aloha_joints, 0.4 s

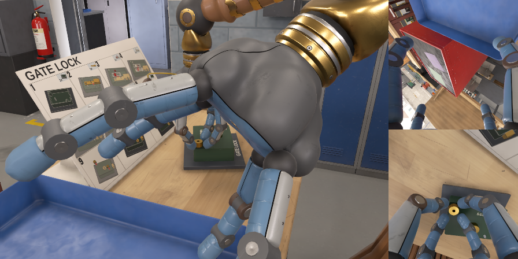R joints 106 -55 -72 82 -55 -70 100, 589 -4 920, 0 0 -100, -49 -87 0, 31, tips 0 -26 179, 26 0 179, 0 25 179, -25 0 179. L joints 14 -14 10 121 0 -57 15, 586 483 1090, 69 32 -64, -49 -45 -75, 195, tips 0 110 179, 110 0 179, 0 -110 179, -110 0 179. Torso joints 659. Base. Camera 517 700 1274, 10 -90 -42, -99 -10 -2
[0.236, -0.244, 0.173, 2.108, 0.002, -0.994, 0.256, 1.00, 0.000, 0.110, 0.179, 0.110, 0.000, 0.179, 0.000, -0.110, 0.179, -0.110, 0.000, 0.179, 1.854, -0.952, -1.251, 1.423, -0.960, -1.226, 1.737, 0.16, 0.000, -0.026, 0.179, 0.026, 0.000, 0.179, 0.000, 0.025, 0.179, -0.025, 0.000, 0.179, 0.659, 0.000, 0.000, 0.000]

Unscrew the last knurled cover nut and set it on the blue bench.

[0.237, -0.244, 0.173, 2.107, 0.002, -0.993, 0.256, 1.00, 0.000, 0.110, 0.179, 0.110, 0.000, 0.179, 0.000, -0.110, 0.179, -0.110, 0.000, 0.179, 1.859, -0.947, -1.250, 1.409, -0.960, -1.218, 2.370, 0.12, 0.000, -0.022, 0.179, 0.021, 0.000, 0.179, 0.000, 0.021, 0.179, -0.020, 0.000, 0.179, 0.659, 0.000, 0.000, 0.000]
